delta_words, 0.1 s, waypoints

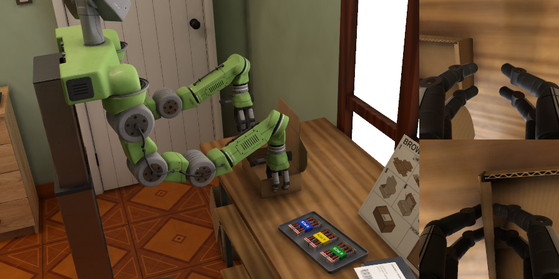R 157 1027 1560, 1 100 0, -20 0 98, 5, tips 18 -10 143, 18 10 143, -18 12 143, -18 -9 142. L 63 931 1848, 5 98 -20, -25 21 95, 30, tips 19 23 146, 18 -23 147, -18 -23 147, -18 23 146. Base. Camera 1842, -4 46 89, 100 8 0

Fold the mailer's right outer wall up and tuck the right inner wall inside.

R down 1 away 1 tipaway 0 close 4t500508497i501488495m501487495r501512494 L right 1 away 1 tipleft 1t500499500i500500499m500500499r500500500 B499501500
